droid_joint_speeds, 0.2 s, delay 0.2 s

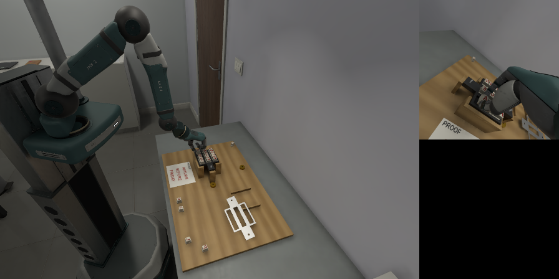R joints -31 47 129 -37 5, 452 255 127, 4 8 -100, 89 45 7, 6, tips 15 30 125, 16 59 126, 7 43 72. Torso joints 790. Base. Camera 667 -475 773, -17 77 -61, 98 22 1

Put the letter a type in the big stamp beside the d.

[0.05, 0.01, -0.08, 0.17, -0.04, 0.98, 0.000, 0.000, 0.000, 0.000, 0.000, 0.000, 0.000, 0.000, 0.000, 0.000, 0.000, 0.000, 0.00]
